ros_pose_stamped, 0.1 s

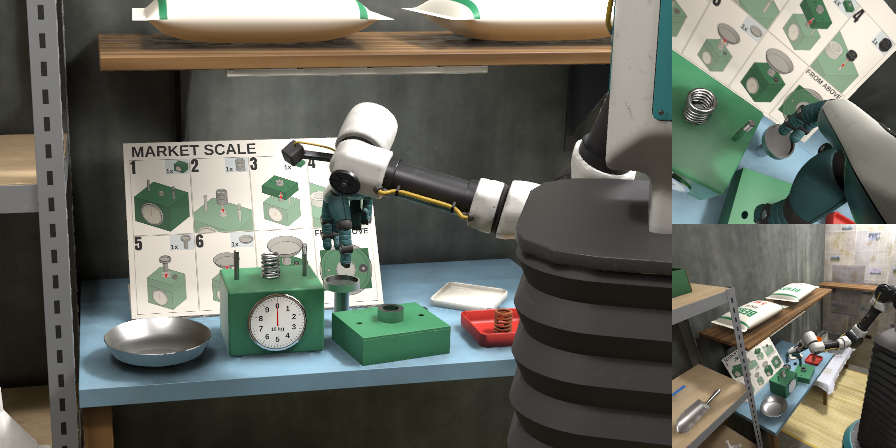R 467 -428 150, 0 -1 -100, 45 -89 1, 76, tips 15 1 124, 24 92 126, 6 92 125, -10 40 65, -21 39 59. Base. Camera 62 1148 620, 24 -94 -26, -97 -25 1
pose: {position: {x: 0.4666, y: -0.4282, z: 0.1500}, orientation: {x: 0.973, y: 0.230, z: 0.001, w: 0.003}}
gripper: {position: 0.0763}
thumb: {thumb_x: 0.0148, thumb_y: 0.0009, thumb_z: 0.1242}
index: {index_x: 0.0238, index_y: 0.0922, index_z: 0.1257}
middle: {middle_x: 0.0064, middle_y: 0.0923, middle_z: 0.1254}
ring: {ring_x: -0.0097, ring_y: 0.0399, ring_z: 0.0653}
little: {little_x: -0.0211, little_y: 0.0387, little_z: 0.0591}
base: {forward: 0.0000, left: 0.0000, turn_left: 0.000}

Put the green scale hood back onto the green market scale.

pose: {position: {x: 0.4192, y: -0.4367, z: 0.1306}, orientation: {x: 0.968, y: 0.252, z: -0.002, w: 0.002}}
thumb: {thumb_x: 0.0149, thumb_y: 0.0010, thumb_z: 0.1242}
index: {index_x: 0.0238, index_y: 0.0930, index_z: 0.1256}
middle: {middle_x: 0.0064, middle_y: 0.0929, middle_z: 0.1251}
ring: {ring_x: -0.0097, ring_y: 0.0399, ring_z: 0.0658}
little: {little_x: -0.0209, little_y: 0.0388, little_z: 0.0587}
